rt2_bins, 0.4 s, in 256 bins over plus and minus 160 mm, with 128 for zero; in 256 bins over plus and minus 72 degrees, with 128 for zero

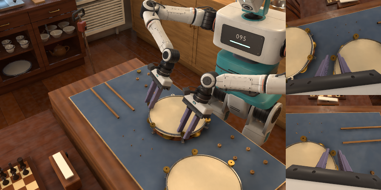R 513 -219 76, 40 -16 -90, -37 -93 0, 36. L 553 24 77, 42 -12 -90, -26 -97 0, 36. Base. Camera 1224 536 953, -52 -58 -62, -72 69 -5

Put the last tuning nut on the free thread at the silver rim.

0 123 120 146 128 129 127 184 128 128 137 128 128 128 184 128 128 128
